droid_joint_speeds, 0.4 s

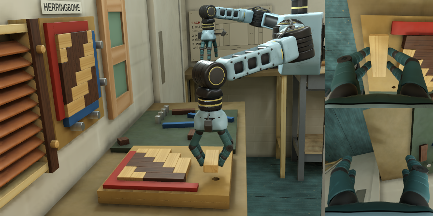R joints 106 45 -92 94 102 -98 -40, 493 -196 249, 0 0 -100, 0 100 0, 112, tips 19 -66 131, 19 66 131, -19 66 131, -19 -66 131. L joints 87 106 -98 58 -84 81 -36, 203 752 97, 0 0 -100, 98 22 0, 31, tips 18 23 131, 19 -23 131, -19 -23 131, -19 24 131. Torso joints 744. Base. Camera -64 1609 462, 41 -88 -24, -91 -41 -7

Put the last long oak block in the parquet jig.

[0.00, 0.01, 0.00, 0.01, 0.00, 0.00, 0.00, 0.00, 0.000, 0.000, 0.000, 0.000, 0.000, 0.000, 0.000, 0.000, 0.000, 0.000, 0.000, 0.000, 0.00, 0.01, 0.00, 0.01, 0.00, 0.00, 0.00, 0.86, 0.000, 0.000, 0.000, 0.000, 0.000, 0.000, 0.000, 0.000, 0.000, 0.000, 0.000, 0.000, 0.000, 0.034, -0.004, -0.003]
